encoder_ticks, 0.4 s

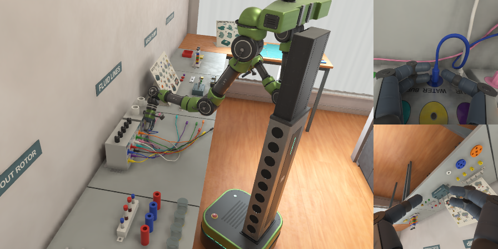R joints 16 -16 142 -30 -97 -95, 399 -338 1087, 47 6 -88, 17 97 16, 47, tips 0 -33 130, 12 32 131, -12 31 130. L joints 11 18 71 -40 -98 -73, 553 384 894, 7 4 -100, -47 88 0, 18, tips 0 18 129, 12 -17 130, -12 -17 131. Torso joints 758. Base. Camera -547 1418 1895, 52 -67 -53, -76 -65 7
2226,1861,3658,1712,947,965,47,0,-33,130,12,32,131,-12,31,130,2169,2257,2860,1596,939,1216,18,0,18,129,12,-17,130,-12,-17,131,758,0,0,2048

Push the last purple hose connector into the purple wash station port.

2226,1860,3659,1712,947,965,47,0,-33,129,12,32,131,-12,32,130,2137,2178,3017,1587,945,1095,17,0,18,129,12,-17,130,-12,-16,131,758,0,0,2048
